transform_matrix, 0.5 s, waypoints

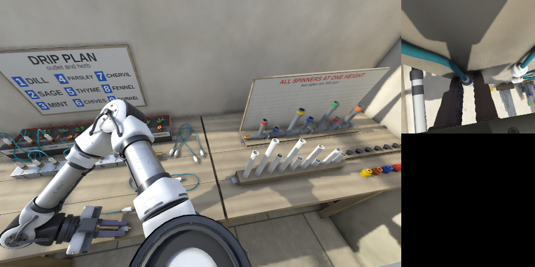R 394 224 15, -2 -83 -56, 100 -3 0, 14. Base. Head -9 46. Camera 249 -13 574, 68 -11 -72, -15 -99 0
matrix: 0.015 1.000 -0.021 0.394 0.564 -0.026 -0.826 0.224 -0.826 0.000 -0.564 0.015; gripper: 0.014
base: 0.000 0.000 0.000
head: -0.155 0.809

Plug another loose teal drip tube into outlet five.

matrix: 0.034 0.999 -0.037 0.399 0.596 -0.050 -0.802 0.225 -0.803 0.005 -0.597 0.034; gripper: 0.000
